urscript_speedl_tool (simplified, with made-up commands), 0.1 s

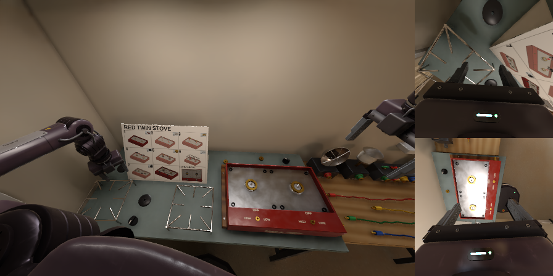R 411 276 224, 0 100 0, 8 0 -100, 110. L -419 578 347, -2 100 4, 78 -1 62, 72. Base. Camera 693, 0 70 71, 100 0 0

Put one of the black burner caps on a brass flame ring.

right: speedl(in_tool([0.000, 0.000, 0.000, 0.00, 0.00, 0.00]), a=5)
right: rq_move(0)
left: speedl(in_tool([0.194, -0.116, 0.004, 0.08, -0.05, -0.49]), a=5)
left: rq_move(89)
set_base([0.000, 0.000, 0.00])
